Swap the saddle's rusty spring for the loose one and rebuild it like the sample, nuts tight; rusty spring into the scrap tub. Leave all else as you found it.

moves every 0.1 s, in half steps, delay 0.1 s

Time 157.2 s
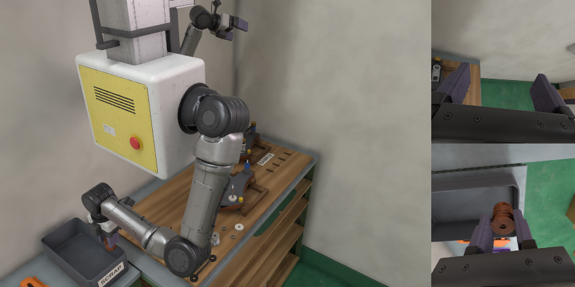C530 R412705438500600500586500450033e483672399 L525571597583539540556451433094e448625572

R484502489
hold
R500500500
hold
hold
R492504497
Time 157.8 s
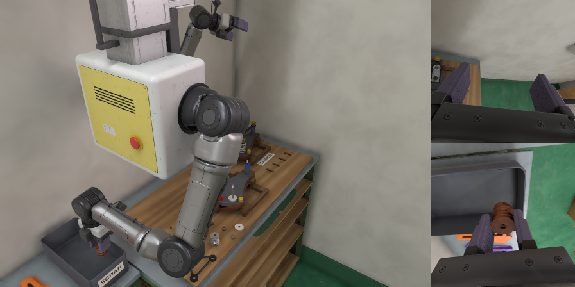C530 R408706435500600500586500450033e480671398 L525571597583539540556451433094e448625572

R485510495
R479518494
R480532496
R486558498
R494582499e505506515
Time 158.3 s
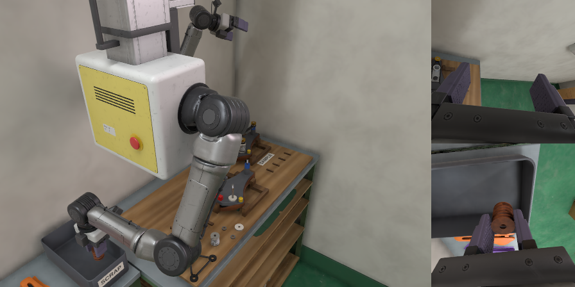C530 R404712434500600500586500450033e478670399 L525571597583539540556451433094e448625572

R502592500e509508520
R502586500e505506519
R500564500e501504514
R500542500
R500526502
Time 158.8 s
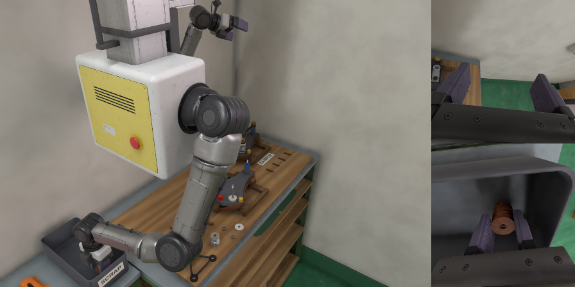C530 R403732433500600500586500450033e478671403 L525571597583539540556451433094e448625572

R500516500500500500513
R500506500
hold
hold
hold
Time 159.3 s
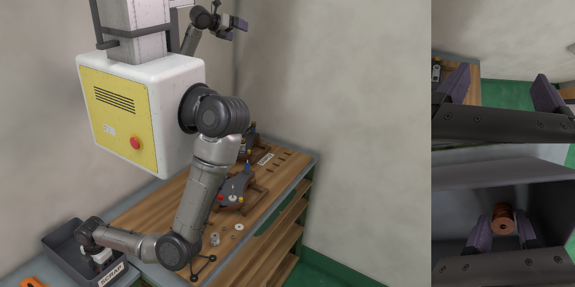C530 R403734434500600500586500450043e478671404 L525571597583539540556451433094e448625572

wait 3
R500488500
R500474500
R500456500
R500442500
R500430500e502496486
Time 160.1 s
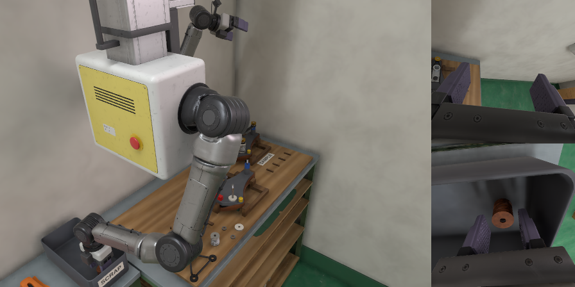C530 R404730434500600500586500450046e478671402 L525571597583539540556451433094e448625572

R502428500e504498489
R523444508e518504493
R550464517
R580486529
R599498536
